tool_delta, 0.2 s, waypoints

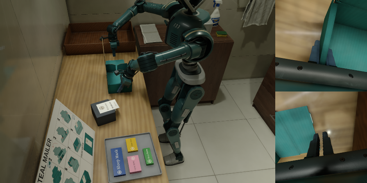R -172 939 1521, 1 100 0, -18 1 98, 9. L -110 961 1119, -46 88 -8, -17 0 99, 9. Base. Camera 986, 1 66 75, 100 -1 0

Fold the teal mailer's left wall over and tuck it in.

R500500499500501501497 L499496503500500500498 B500500500
